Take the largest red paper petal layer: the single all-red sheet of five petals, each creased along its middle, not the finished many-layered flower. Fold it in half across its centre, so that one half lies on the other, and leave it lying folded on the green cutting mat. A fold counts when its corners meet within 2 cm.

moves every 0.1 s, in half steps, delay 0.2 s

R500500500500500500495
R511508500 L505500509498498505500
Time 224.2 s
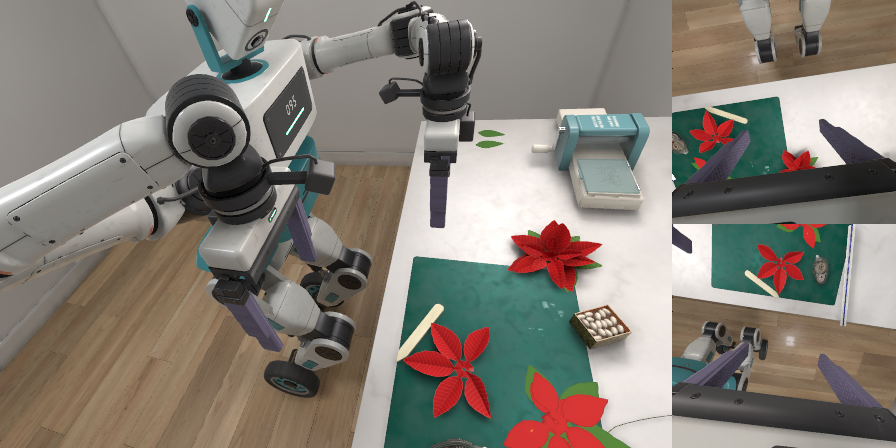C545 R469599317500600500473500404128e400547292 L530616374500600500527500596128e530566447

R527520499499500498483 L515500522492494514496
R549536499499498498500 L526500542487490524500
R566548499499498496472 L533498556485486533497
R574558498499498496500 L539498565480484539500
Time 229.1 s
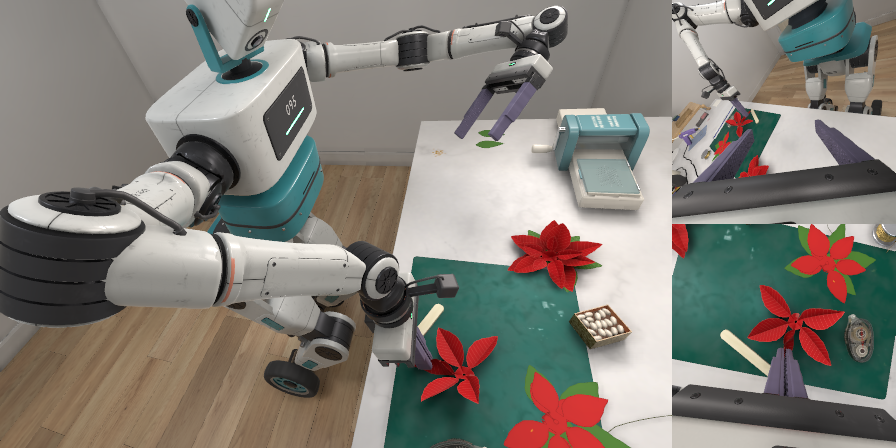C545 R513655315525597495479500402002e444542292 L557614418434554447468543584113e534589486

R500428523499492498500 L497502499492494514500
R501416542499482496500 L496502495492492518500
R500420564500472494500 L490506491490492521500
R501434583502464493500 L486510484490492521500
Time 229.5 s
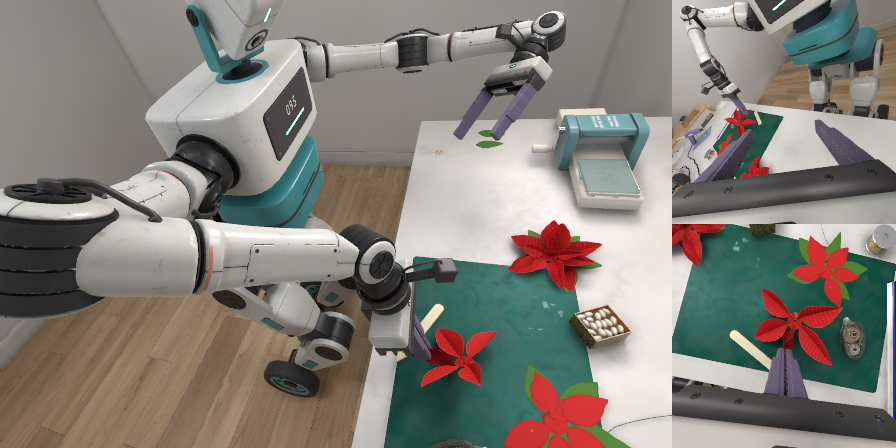C545 R513644319527596496484500401002e437537294 L556614418432546443461544581113e533592487

R501452596501462491500 L479514478490492519500
R499468603501462491500 L474516475489492517500
R499480607501462491500 L469518473493494515500
R500488611503460490500e539500509 L468518471494496513500
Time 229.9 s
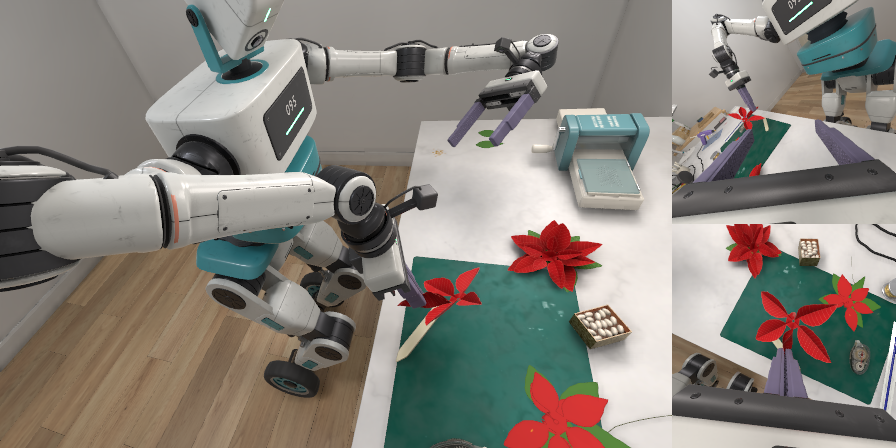C545 R513631334532595502506500400002e435534296 L553616415430533436451543576113e532598488

R501496613505458492500e548520497 L470520471
R502502610507456491500e554526497 L470520471499498503500
R501508602509452490500e552536492 L470520471
R501508589509452488500e545538490 L471518472
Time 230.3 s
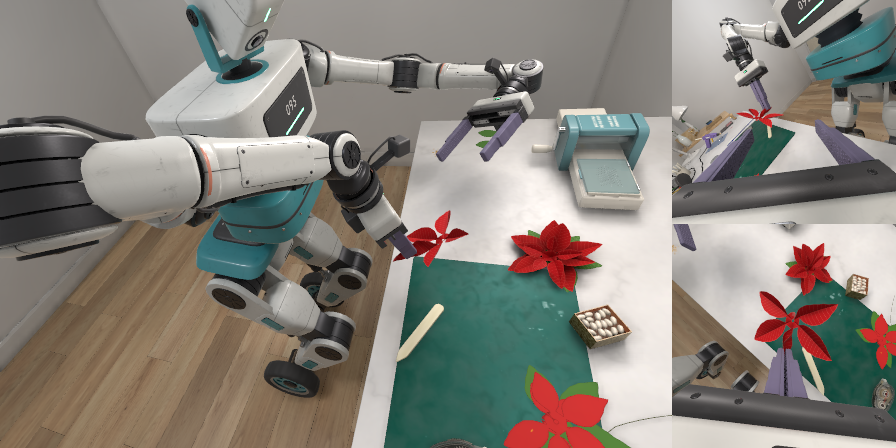C545 R513628361536592515539500408002e447533299 L546621408430524433445542572113e528608492

R502506557509460490500e523532487 L476516475
R501504527506470493500e505524483 L483512483
R503502508504484494500 L490506491
hold
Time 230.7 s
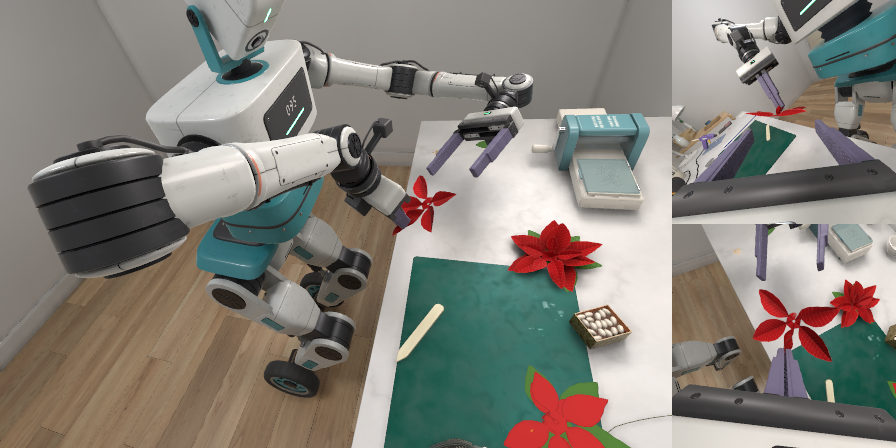C545 R513629377535588531566500425002e453540297 L540625402430524432445542572113e527611492

R500500500500500500500
hold
hold
R501494497490498508500 L498502488504500499460
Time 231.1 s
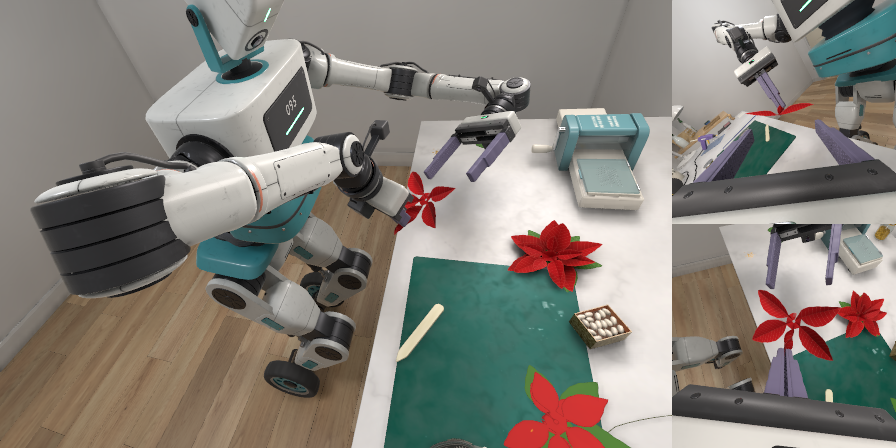C545 R513630378535588534569500428002e453540296 L539625401430524432445542572113e526611492

R502488495481494518500e531482527 L496506476509500497460
R501484496478494521500e542492527 L493508470511502496460
R499486498480494520500e543498525 L490508467509500497460
R499492498488496513500e528498518 L470516458506500498476
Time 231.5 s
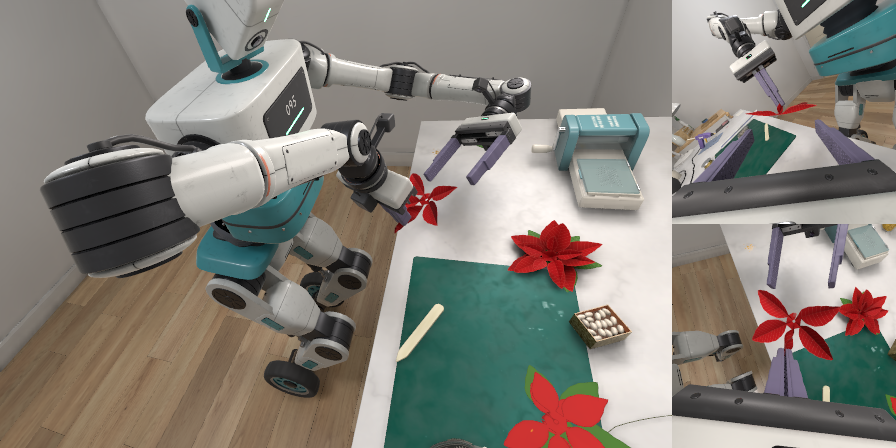C545 R513628377529592528571499429002e456538300 L539626399430527433445540573109e527611491

R500498500e508500505 L450524450
Re500502500 L441524445
L444518450e493516494
L458512466
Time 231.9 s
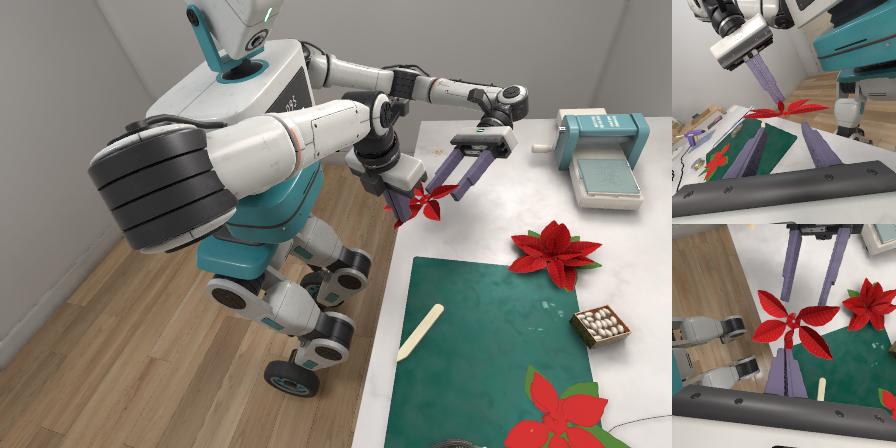C545 R513626377519596519573500431002e462538303 L532629390430531435446537576064e527612488

L475502479500500500495
L486494492
L489488500499500498494
L492484503
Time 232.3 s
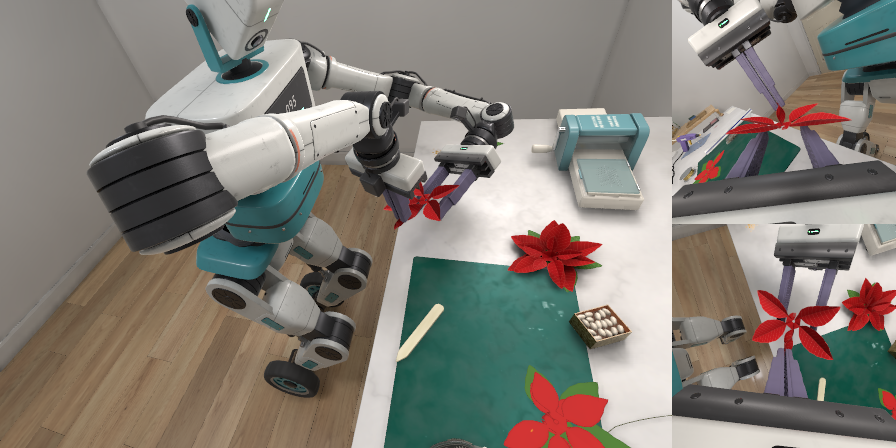C545 R513626377519596520573500431002e462538303 L523632381430531435446537576059e526615486

L492484503500500500492
L492486503
L492486501500500500490
L494486500
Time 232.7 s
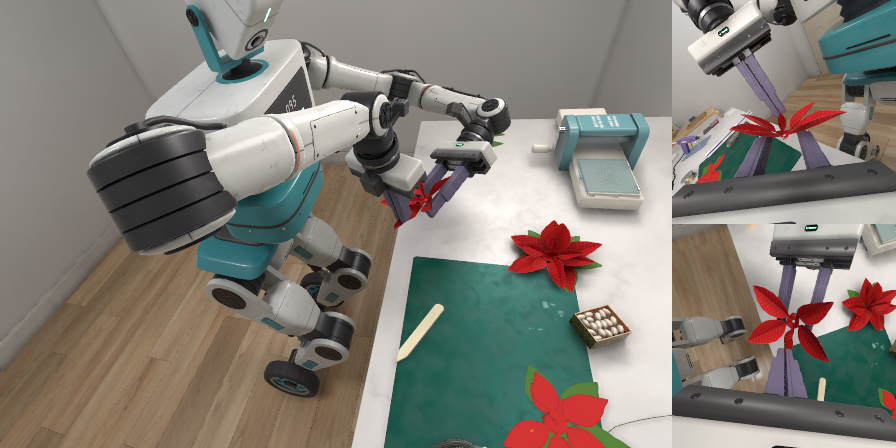C545 R513626377519596520573500431002e462538303 L521629382431531435447538576045e526614488

L494488502498500501493
L494490502
R500500500501500497500 L496492501
R500504500507502491500 L497494499
